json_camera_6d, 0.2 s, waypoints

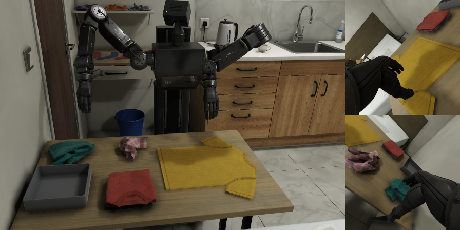R -380 -37 1394, -2 91 42, 16 42 -89, 81, tips 13 -10 103, 18 89 104, 3 90 105, -11 90 102, -24 88 86. L 153 -6 1362, -2 91 42, -4 -42 91, 54, tips 13 -8 105, 17 -75 106, 4 -74 105, -10 -73 102, -23 -74 92. Base. Camera 1489, 2 -91 -42
{"right": {"position": [-0.380, -0.037, 1.394], "rotation": [0.986, -0.050, 0.158, 0.165, 0.420, -0.892], "gripper": 0.081, "thumb": [0.013, -0.010, 0.103], "index": [0.018, 0.089, 0.104], "middle": [0.003, 0.090, 0.105], "ring": [-0.011, 0.090, 0.102], "little": [-0.024, 0.088, 0.086]}, "left": {"position": [0.153, -0.006, 1.362], "rotation": [-0.999, -0.004, -0.048, -0.042, -0.416, 0.908], "gripper": 0.054, "thumb": [0.013, -0.008, 0.105], "index": [0.017, -0.075, 0.106], "middle": [0.004, -0.074, 0.105], "ring": [-0.010, -0.073, 0.102], "little": [-0.023, -0.074, 0.092]}, "base": [0.000, 0.000, 0.000]}

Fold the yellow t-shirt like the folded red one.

{"right": {"position": [-0.380, -0.037, 1.394], "rotation": [0.986, -0.050, 0.158, 0.164, 0.421, -0.892], "gripper": 0.081, "thumb": [0.013, -0.010, 0.103], "index": [0.018, 0.089, 0.104], "middle": [0.003, 0.090, 0.105], "ring": [-0.011, 0.090, 0.102], "little": [-0.024, 0.088, 0.086]}, "left": {"position": [0.178, 0.019, 1.404], "rotation": [-1.000, -0.018, -0.016, -0.007, -0.417, 0.909], "gripper": 0.046, "thumb": [0.013, -0.011, 0.105], "index": [0.017, -0.068, 0.105], "middle": [0.004, -0.069, 0.105], "ring": [-0.010, -0.068, 0.102], "little": [-0.023, -0.070, 0.091]}, "base": [0.000, 0.000, 0.000]}
